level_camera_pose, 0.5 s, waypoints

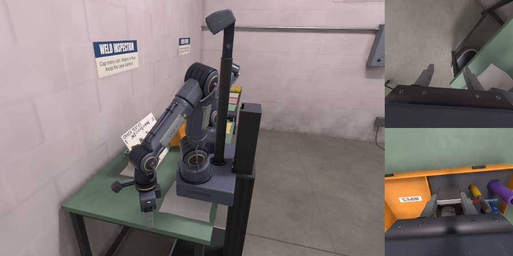R 131 711 1495, -8 100 2, -25 0 -97, 49. L -136 565 548, 0 100 0, -29 0 96, 66. Base. Camera 804, 1 40 92, 100 -2 0
R533678624492600502475500403049 L466641387500600500471500596066 B500500500

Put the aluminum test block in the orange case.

R533682624492600502475500403044
